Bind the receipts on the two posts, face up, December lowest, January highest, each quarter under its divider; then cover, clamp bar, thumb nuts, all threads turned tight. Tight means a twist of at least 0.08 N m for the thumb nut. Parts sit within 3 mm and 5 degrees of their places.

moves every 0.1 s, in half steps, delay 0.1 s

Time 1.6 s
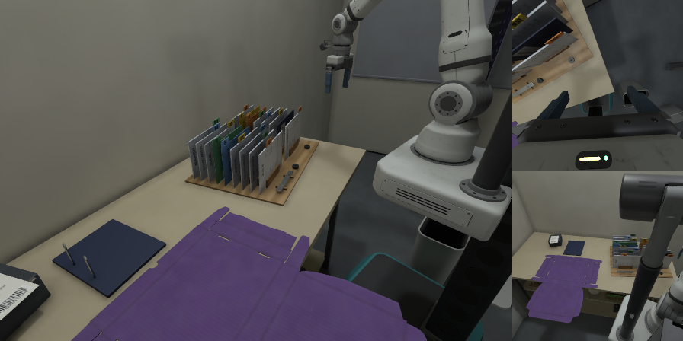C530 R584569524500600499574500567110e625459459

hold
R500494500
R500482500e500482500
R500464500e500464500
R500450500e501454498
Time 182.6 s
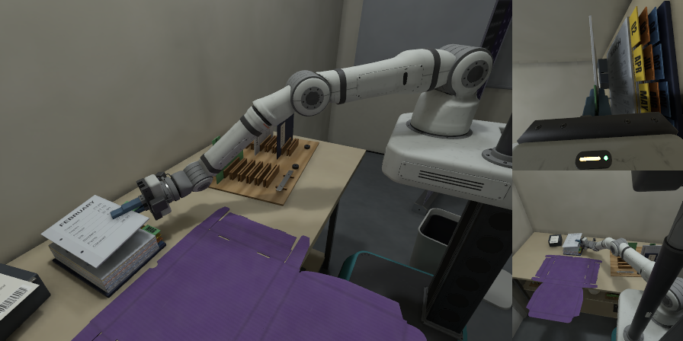C530 R414606376420513441507599513003e536543421

R502498501499500502500
hold
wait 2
R501502498
R501504498
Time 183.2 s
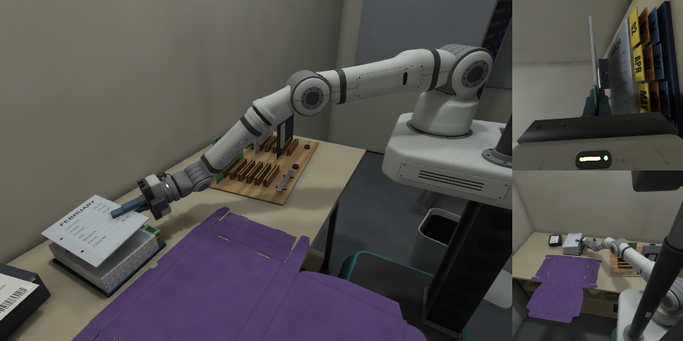C530 R414606377420512441506599512003e536543421

R501506498
R500506500
R500510500
R500510500
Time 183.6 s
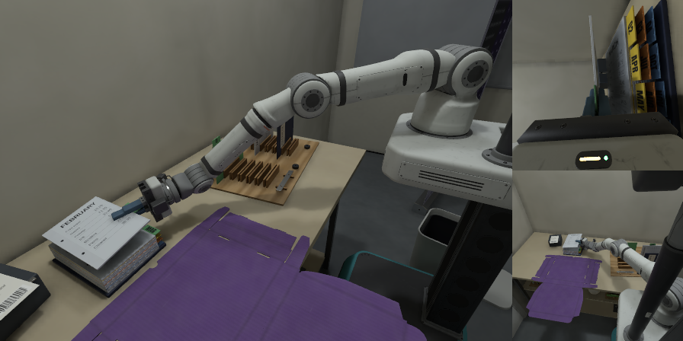C530 R414607376420512441506599512003e536545421

R500512500
R500510500
R500508500
hold
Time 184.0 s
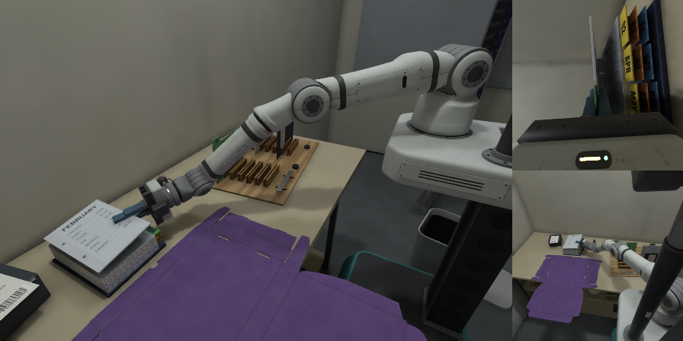C530 R414610376420512441506599512003e536548421

hold
hold
R501504498507500495500
R500510497512500492514
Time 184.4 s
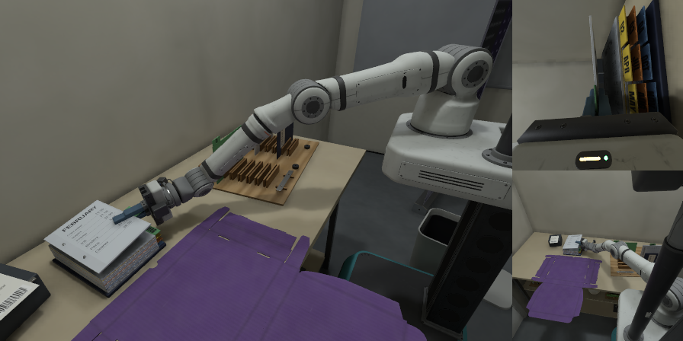C530 R414610376420513441507599513003e536549421

hold
R500502500504500498500
hold
R506500502
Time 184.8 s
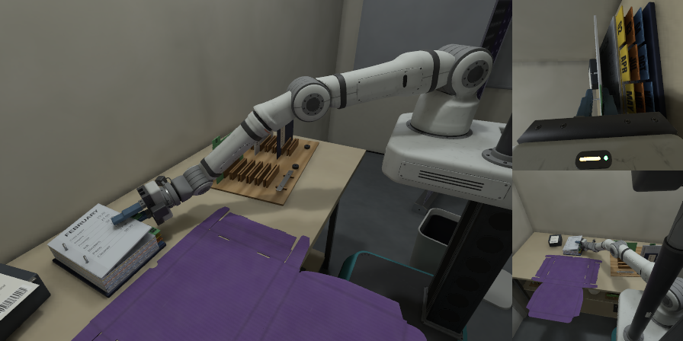C530 R414611376421519442510598518018e536547421

R531500511
R563500523
R589498532
R597498534
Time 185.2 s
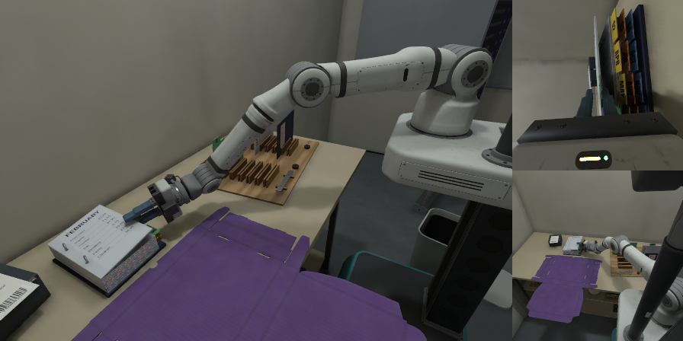C530 R422612379421519442510598518018e535538421

R578496526
R551488515
R524466505509492502500
R510440501517484504500
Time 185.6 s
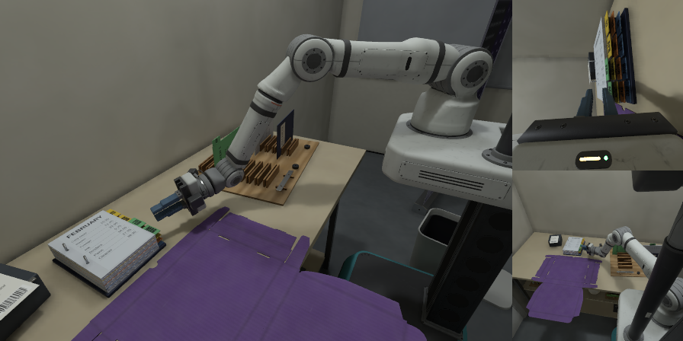C530 R437610384421519442510598519017e536523424

R504418501523478507500
R507412504526474510500
R517418520527472508500
R527430545527474508500
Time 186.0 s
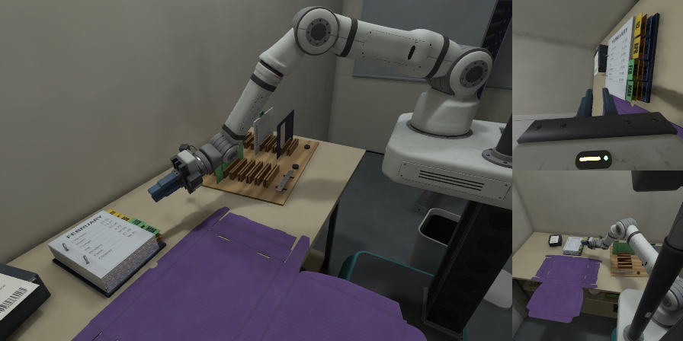C530 R438593385429525434499593536017e538509427

R540450570525476508500
R549466587525476508500
R553474594525476508500
R553476597525476508500
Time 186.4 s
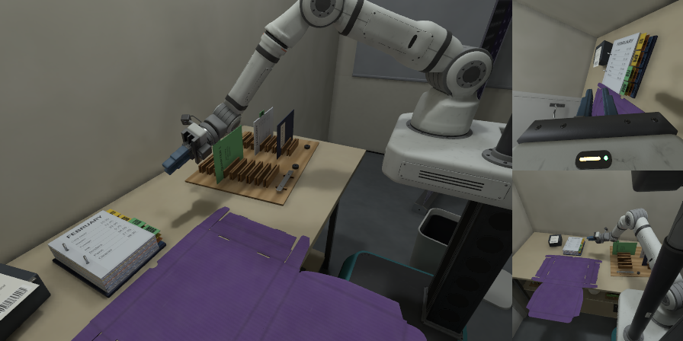C530 R446583400439534428486585551017e543495437

R553480597524476505500
R552484598524476505500
R554486600525476508500
R556488600525476508500
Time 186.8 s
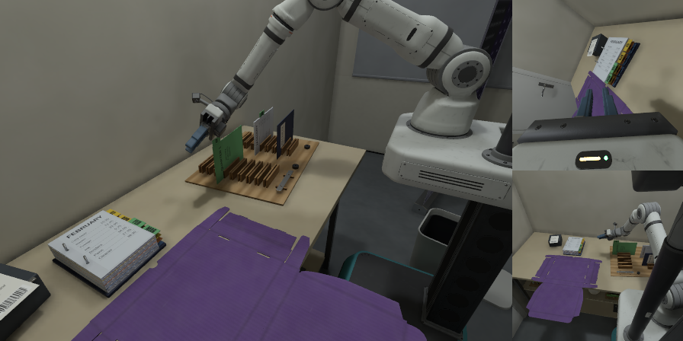C530 R457579420450543425472574561017e548486450

R556488600524476505500
R555490601524476505500
R554494603525476508500
R554496603525476508500
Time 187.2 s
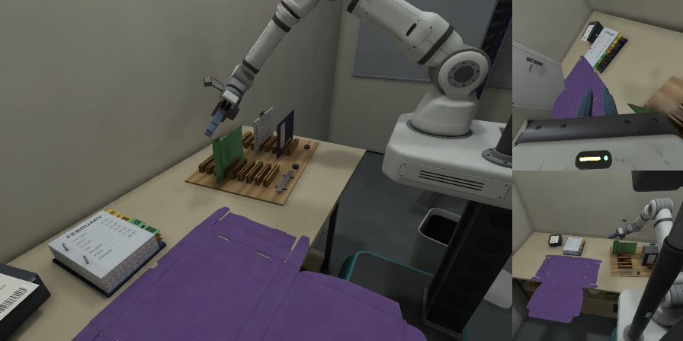C530 R468577441460554426458561567017e554481461

R554496603526476507500
R552498601526476507500
R554500603525476508500
R554500603525476508500
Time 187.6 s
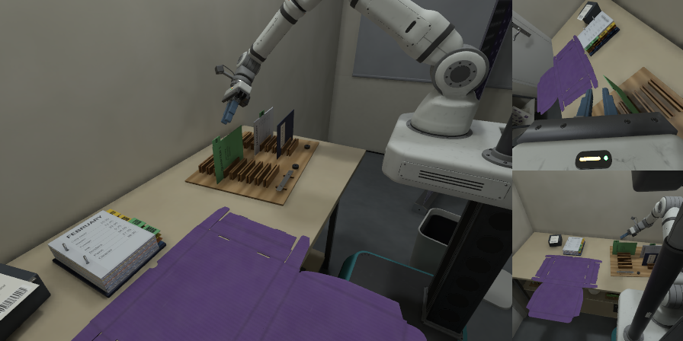C530 R479576462468564430443545568017e560477470

R554502603526478507500
R554504603526478507500
R554506603523476507500
R553506604523476507500
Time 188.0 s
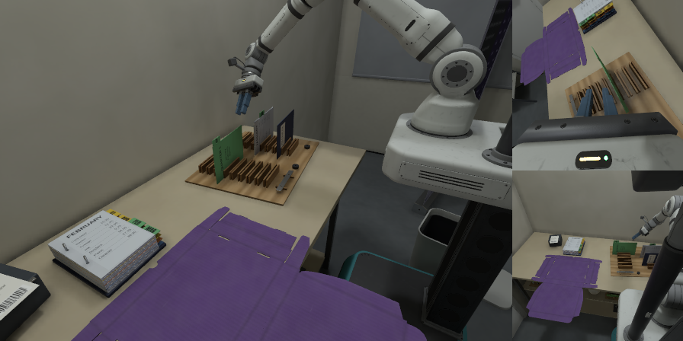C530 R490577483475574438429530564017e566476478

R553506604524478505500
R554506603526478507500
R554508603525478508500
R552510601523478507500
